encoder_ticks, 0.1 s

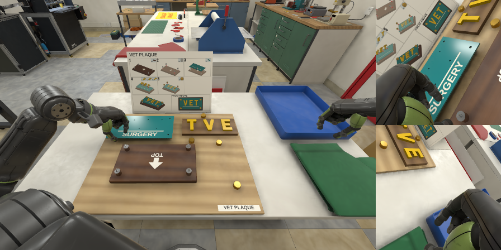R joints 83 45 -68 70 101 -75 -37, 590 -245 175, 1 0 -100, 52 85 0, 17, tips 15 24 124, 16 70 126, 6 43 74, -10 40 66, -21 39 60. L joints -21 57 45 132 69 -88 11, 336 404 125, -1 0 -100, -99 10 1, 17, tips 15 -24 125, 16 -69 125, 6 -43 74, -10 -40 66, -22 -39 59. Torso joints 409. Base. Camera 97 34 531, 65 29 -70, 40 -92 0
2998,2565,1280,2844,3195,1200,1631,17,15,24,124,16,70,126,6,43,74,-10,40,66,-21,39,60,1806,2699,2555,3550,2838,1051,2178,17,15,-24,125,16,-69,125,6,-43,74,-10,-40,66,-22,-39,59,409,0,0,2048

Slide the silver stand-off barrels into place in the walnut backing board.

2998,2564,1280,2843,3196,1200,1630,18,15,25,124,15,70,126,6,44,74,-10,40,66,-21,39,60,1806,2700,2555,3550,2837,1051,2178,17,15,-24,125,16,-69,125,6,-43,75,-10,-40,66,-21,-39,60,409,1,-2,2055
